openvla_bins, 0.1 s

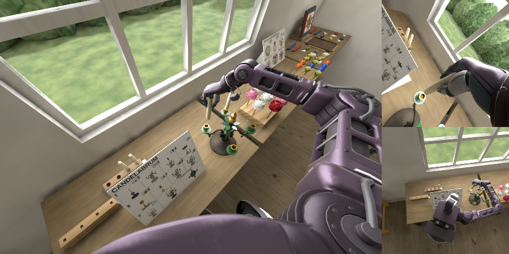R 82 -97 592, 0 57 82, -92 -32 23, 14, tips 13 25 105, 18 53 106, 3 51 105, -8 34 56, -18 33 50. Base. Camera 832, 0 -57 -82

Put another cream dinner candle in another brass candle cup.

128 128 128 128 128 128 2 128 128 128 128 128 128 128 128 128 128 128 128 128 128 128 128 128 122
